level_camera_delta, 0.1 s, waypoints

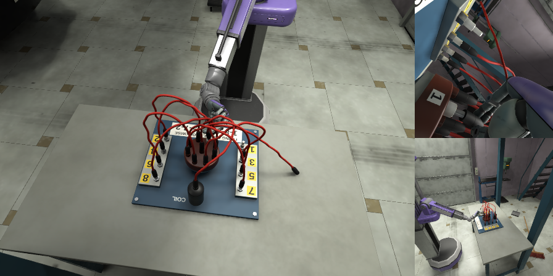R 26 685 508, -49 -8 -87, 85 -28 -45, 8, tips 15 31 124, 24 53 121, 9 54 124, -8 29 64, -17 31 56. Base. Camera 823, 2 82 57, 100 -2 0

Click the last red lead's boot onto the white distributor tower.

R500501500500500500492t504534485i496487495m495484492r500499500l501500501 B500500500
